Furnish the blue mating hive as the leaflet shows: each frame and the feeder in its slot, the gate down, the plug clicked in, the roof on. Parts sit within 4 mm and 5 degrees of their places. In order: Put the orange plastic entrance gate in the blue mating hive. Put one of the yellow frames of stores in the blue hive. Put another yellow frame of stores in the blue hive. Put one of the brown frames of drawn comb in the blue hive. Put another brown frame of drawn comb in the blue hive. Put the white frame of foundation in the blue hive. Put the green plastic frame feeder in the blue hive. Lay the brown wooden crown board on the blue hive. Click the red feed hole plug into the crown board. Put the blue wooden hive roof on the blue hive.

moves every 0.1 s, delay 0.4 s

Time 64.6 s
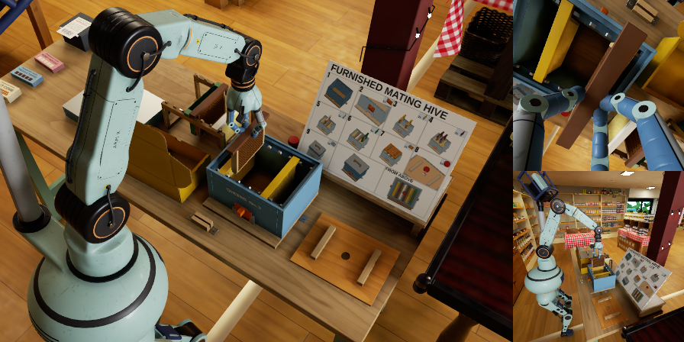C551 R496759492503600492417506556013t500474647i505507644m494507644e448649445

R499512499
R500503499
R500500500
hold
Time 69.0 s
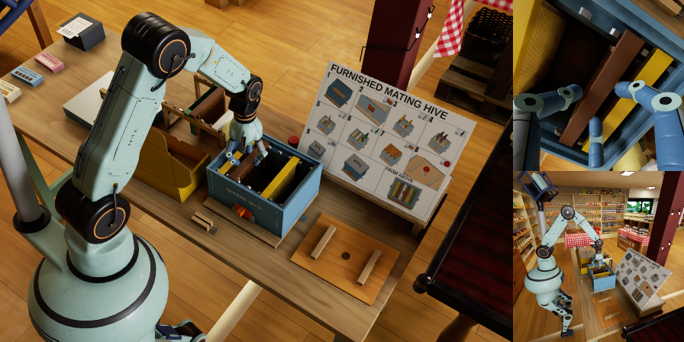C551 R497779492503600492417507556052t500469647i530518648m468516648e454654451

R498484530516498490500i498495499
R495488533516498491500
R491490539515498493500m502498500
R488491544514498495500m501499500
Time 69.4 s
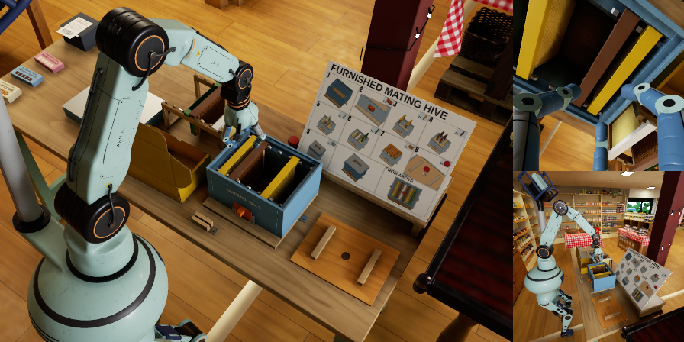C551 R497766499515598510417507555054t500468647i529519647m468522648e445647443

R483494547511499498500
R479497547507499502500
R474500547502498505500
R471502544497498507500
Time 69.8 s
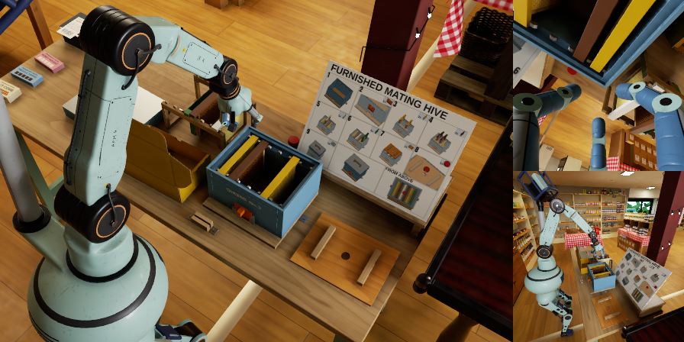C551 R494760516526591533416504554048t500468647i528516647m472516647e441646443

R470505539491499508500
R470508534487499509500
R471511529485499510500
R474515522484499509500
